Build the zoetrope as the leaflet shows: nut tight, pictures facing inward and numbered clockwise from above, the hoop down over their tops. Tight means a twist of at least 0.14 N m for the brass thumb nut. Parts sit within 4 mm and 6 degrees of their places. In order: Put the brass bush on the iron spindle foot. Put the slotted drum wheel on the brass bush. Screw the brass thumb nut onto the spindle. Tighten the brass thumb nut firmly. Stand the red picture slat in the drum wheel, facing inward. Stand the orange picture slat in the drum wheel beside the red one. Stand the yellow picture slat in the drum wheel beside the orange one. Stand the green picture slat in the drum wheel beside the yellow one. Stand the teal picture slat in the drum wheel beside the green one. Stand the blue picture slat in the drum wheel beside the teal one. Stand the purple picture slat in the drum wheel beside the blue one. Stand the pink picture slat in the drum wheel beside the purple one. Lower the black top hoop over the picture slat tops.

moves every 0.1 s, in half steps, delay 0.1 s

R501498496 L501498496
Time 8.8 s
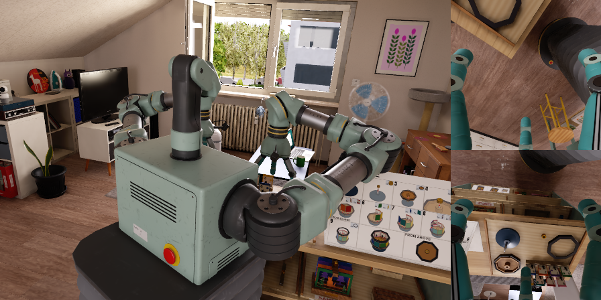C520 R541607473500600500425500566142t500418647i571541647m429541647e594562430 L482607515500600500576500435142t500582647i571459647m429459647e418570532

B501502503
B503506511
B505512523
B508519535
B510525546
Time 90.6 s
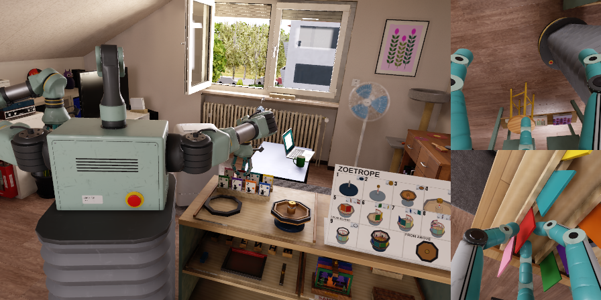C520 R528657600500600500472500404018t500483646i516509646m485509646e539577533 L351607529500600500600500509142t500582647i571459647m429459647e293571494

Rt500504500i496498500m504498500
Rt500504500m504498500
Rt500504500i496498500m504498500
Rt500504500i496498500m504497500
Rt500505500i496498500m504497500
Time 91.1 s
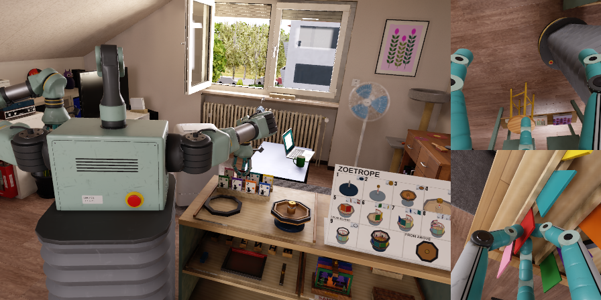C520 R528657600500600500472500404008t500489647i511506646m490506647e539578533 L351607529500600500600500509142t500582647i571459647m429459647e293571494

Rt500499500i496498500m500499500
Ri496497500
Ri495497499m499500499
Rt500502499i499498499m502498499
Rt500508497i494496496m508495496
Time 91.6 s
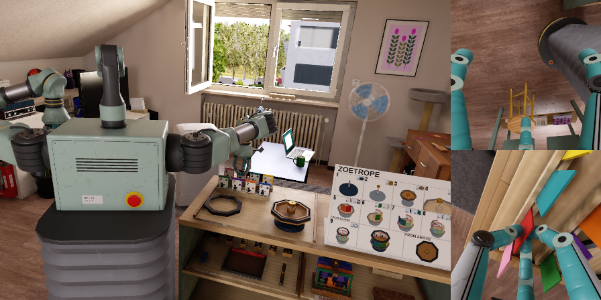C520 R528657600500600500472500404005t500487647i506505647m491505647e539578533 L351607529500600500600500509142t500582647i571459647m429459647e293571494

Rt500512495i488492492m514492492
Rt500514493i485490489m516491490
Rm515491490
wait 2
R499474496
R501446496
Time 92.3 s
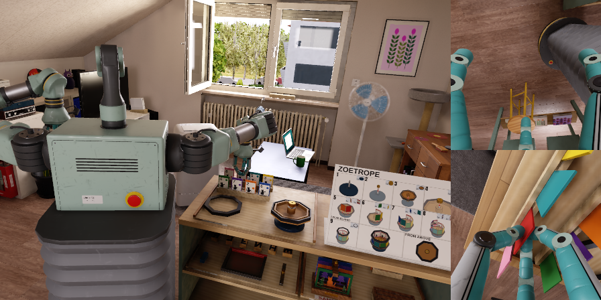C520 R528657600500600500472500404000t500490646i505504646m494504646e539577533 L351607529500600500600500509142t500582647i571459647m429459647e293571494

R500408498e497450495
R503384494t500513493e497436491
R519382475500500502500e514434478
R539398452
R564434424501500504500
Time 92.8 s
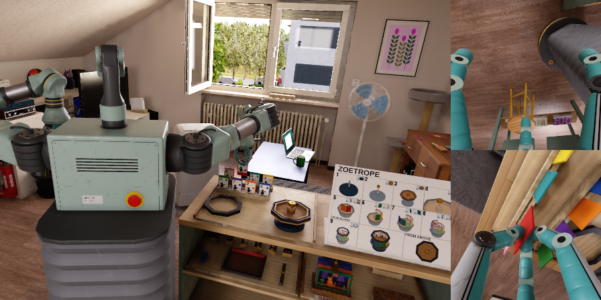C520 R530638598500600500472500404000t500490646i505504646m494504646e542566528 L350607529500600500600500509142t500582647i571459647m429459647e293571494

R584466403501498506500
R594488390501498506500e591516396
R599498387501498506500e586526391
R599500387e578534390
R599500387501500504500
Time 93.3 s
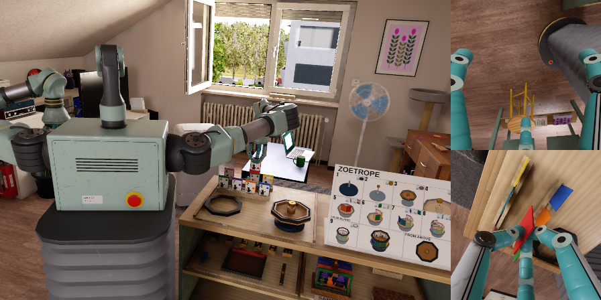C520 R548634579496600502473501404000t500490646i505504646m494504646e559567508 L351607529500600500600500509142t500582647i571459647m429459647e293571494

R597500387501498506500
R597500385501498506500
R597504385501498506500
R597510385501500508500
R591518384503500509500
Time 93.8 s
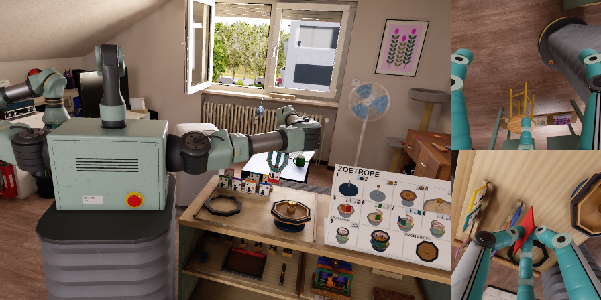C520 R565635559492600503473501404000t500490646i505504646m494504646e570577484 L351607529500600500600500509142t500582647i571459647m429459647e293571494

R583522384503500509500
R559522395503500507500
R536518409
R515510438
hold
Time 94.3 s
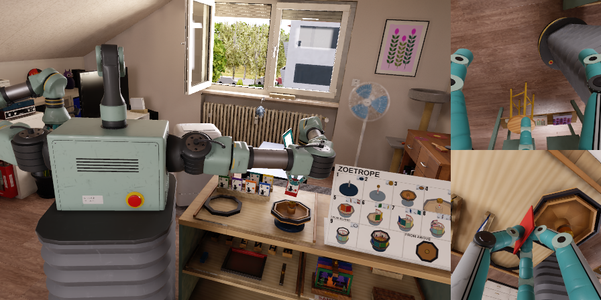C520 R579639539487599505473501404000t500490646i505504646m494504646e573589466 L351607529500600500600500509142t500582647i571459647m429459647e293571494

R500498486498500500500
hold
hold
R498496498
hold
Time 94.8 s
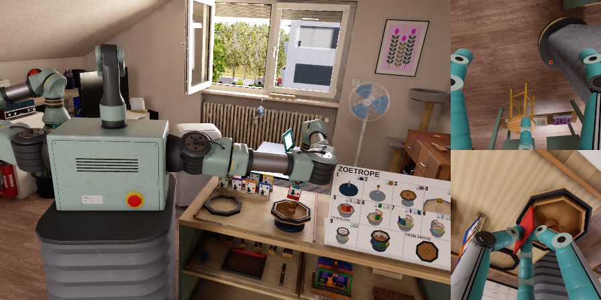C520 R579640537487599504473500404000t500490646i505504646m494504646e573589465 L351607529500600500600500509142t500582647i571459647m429459647e293571495

R496502497502502500500
R496510497
R496514497504502501500
R499514496
R503510496
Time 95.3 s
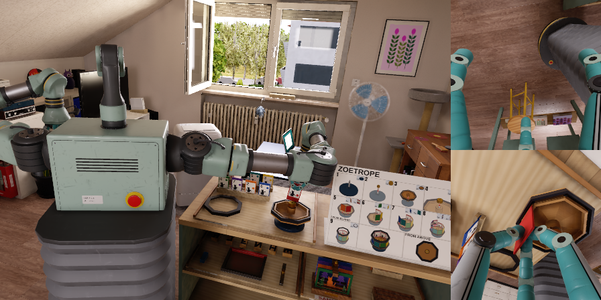C520 R579642537487599506472502404000t500490646i505504646m494504646e573590464 L351607529500600500600500509142t500582647i571459647m429459647e293571494

R505506495500502498500
R501506496499502492500
R492508497499502484500
R484510499498500479500
R480510501498496479500
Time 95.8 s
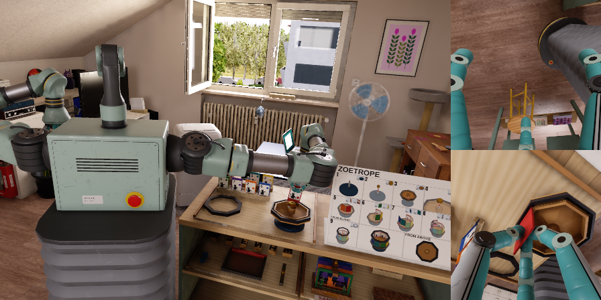C520 R579644536493600505472503404000t500490646i505504646m494504646e573590464 L351607529500600500600500509142t500582647i571459647m429459647e293571494

R476506500499484484500
R473502501500472490500
R473498501501462496500
R472496499502456498500
R472496497502452500500
